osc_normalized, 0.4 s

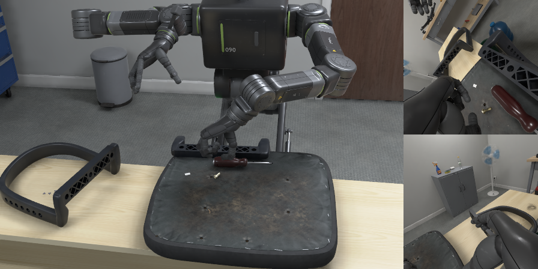R 506 -188 1002, 64 38 -67, 55 -83 5, 96, tips 15 -12 123, 21 106 124, 4 106 125, -13 107 122, -28 104 102. L 627 -6 839, 24 0 -97, 10 99 2, 11, tips 17 -28 106, 18 -66 108, 6 -43 74, -9 -40 66, -22 -39 60. Camera 1729 203 1572, -84 -19 -50, -19 98 -4

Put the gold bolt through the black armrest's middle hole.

[0.002, -0.002, -0.001, 0.000, 0.000, 0.000, -1.00, 0.000, 0.000, 0.000, 0.000, 0.000, 0.000, 0.000, 0.000, 0.000, 0.000, 0.000, 0.000, 0.000, 0.000, 0.000, 0.016, -0.028, -0.069, -0.003, 0.126, -0.210, 0.76, 0.000, 0.000, 0.000, 0.000, 0.000, 0.000, 0.000, 0.000, 0.000, 0.000, 0.000, 0.000, 0.000, 0.000, 0.000]
